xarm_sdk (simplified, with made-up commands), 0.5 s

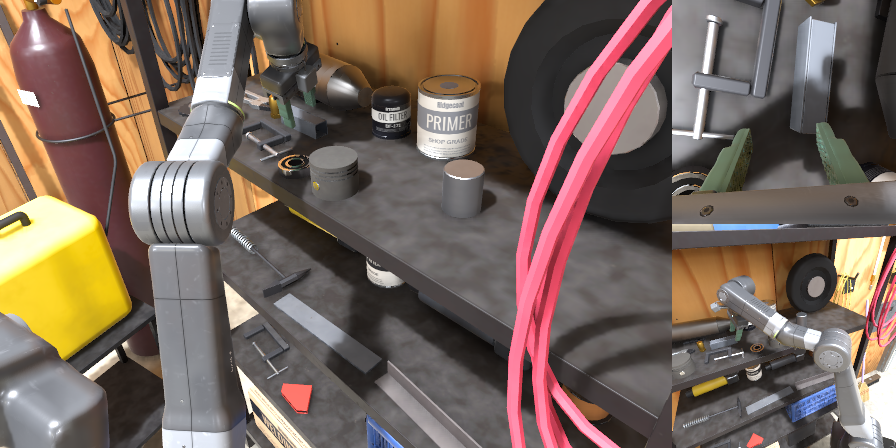R 658 -77 1443, 40 0 -92, 77 -54 33, 54. Camera -276 -250 1829, 82 11 -57, 8 -99 -7
arm.set_servo_cartesian([657.6, -76.6, 1442.6, 160.0, -12.3, 59.6])
arm.set_gripper_position(417)

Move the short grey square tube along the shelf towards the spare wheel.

arm.set_servo_cartesian([697.4, -83.5, 1442.5, 167.0, -21.4, 49.9])
